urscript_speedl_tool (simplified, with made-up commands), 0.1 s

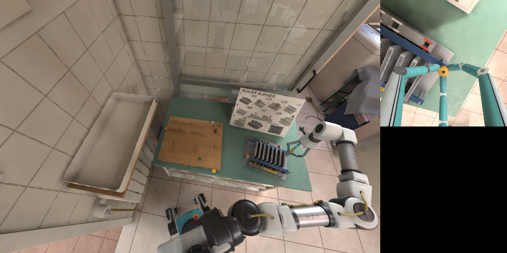R 671 912 337, 1 100 0, 95 -1 -33, 19, tips 0 -16 199, 13 8 199, -15 7 199. Base. Camera 992, -1 86 50, 100 1 0

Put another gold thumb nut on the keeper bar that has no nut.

speedl(in_tool([-0.001, -0.001, 0.024, 0.00, 0.00, 0.00]), a=5)
rq_move(249)
set_thumb([0.000, 0.000, 0.000])
set_index([0.000, 0.000, 0.000])
set_middle([0.000, 0.000, 0.000])
set_base([0.000, 0.000, 0.00])
